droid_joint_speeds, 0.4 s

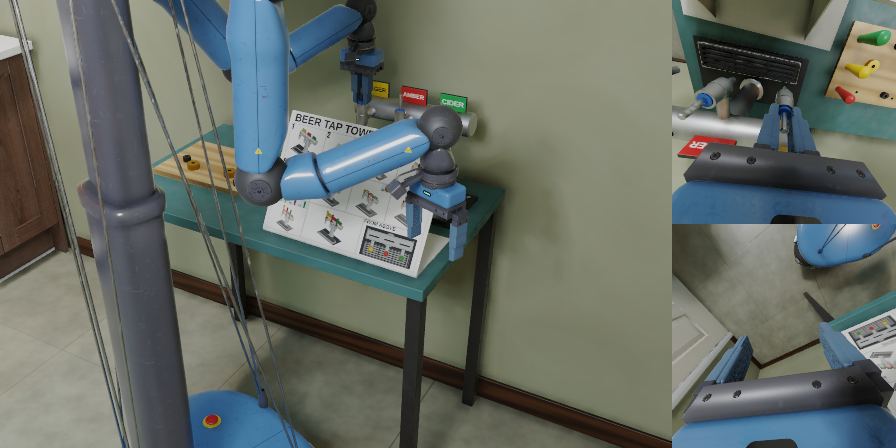R joints 41 -10 125 0 -113 -42, 290 -401 236, 1 -1 -100, 0 100 -1, 94. L joints -8 28 83 -1 -108 28, 600 145 279, 5 2 -100, -35 94 0, 17. Torso joints 821. Base. Camera -616 -1202 969, 55 66 -50, 76 -64 -1

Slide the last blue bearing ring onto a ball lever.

[0.00, 0.00, 0.00, 0.00, 0.00, 0.00, 0.00, 0.03, 0.08, -0.14, 0.06, -0.04, -0.01, 1.00, 0.000, 0.000, 0.000, 0.000]
